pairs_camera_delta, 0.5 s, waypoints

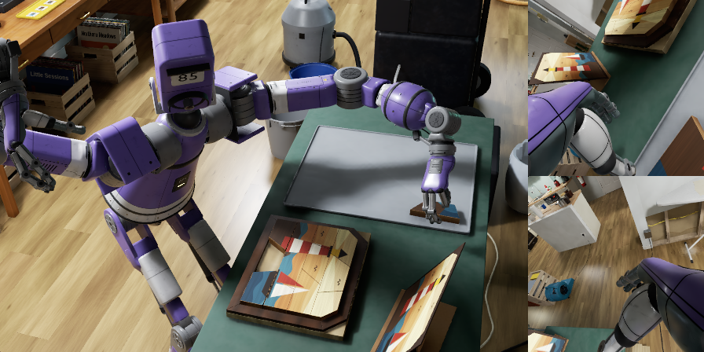R -355 -37 1171, 84 48 25, -32 81 -49, 96, tips 15 -12 123, 21 106 124, 4 106 125, -13 107 122. L 446 84 1666, 35 84 42, 55 -55 63, 66, tips 15 -6 125, 23 -88 126, 6 -87 125, -10 -40 66. Base. Camera 1151, -4 -80 -59

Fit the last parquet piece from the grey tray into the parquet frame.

R: position x=+0 y=+0 z=+0 | L: position x=+17 y=-26 z=+56 rotation rx=+4.9 ry=-19.3 rz=+6.5 grip=+1 thumb thumb_x=+0 thumb_y=+0 thumb_z=+0 index index_x=+0 index_y=+0 index_z=+0 middle middle_x=+0 middle_y=+0 middle_z=+0 ring ring_x=+0 ring_y=+0 ring_z=+0 | base forward=+0 left=+0 turn_left=+0.0
